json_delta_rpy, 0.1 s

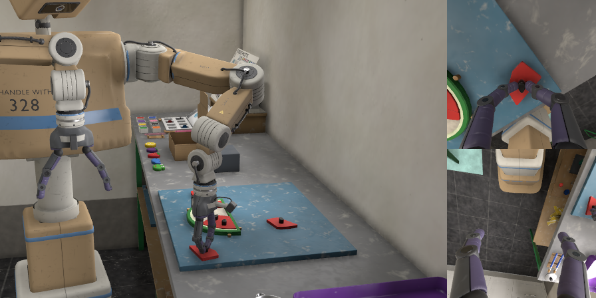R 346 23 249, 0 0 -100, 0 100 0, 126, tips 0 -74 146, 0 74 147. L 319 343 41, 0 0 -100, 69 -72 0, 10, tips 0 14 146, 0 -12 146. Base. Camera 1545 -97 693, -89 35 -29, 37 93 1

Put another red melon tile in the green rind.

{"left": {"grip": 0.00}}
